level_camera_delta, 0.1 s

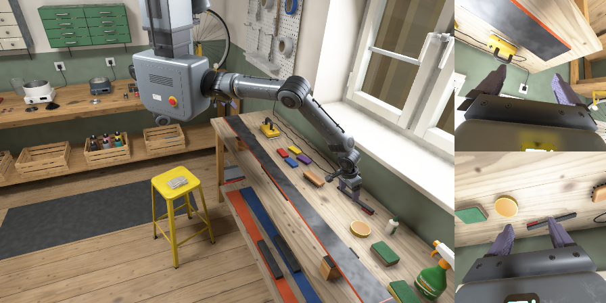R 544 824 899, 28 96 10, -33 0 94, 70. L 12 743 1664, 49 76 42, -71 7 70, 94. Base. Camera 1877, 0 56 83, 100 0 0

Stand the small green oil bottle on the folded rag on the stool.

R499500500500500500500 L499500500 B512445500
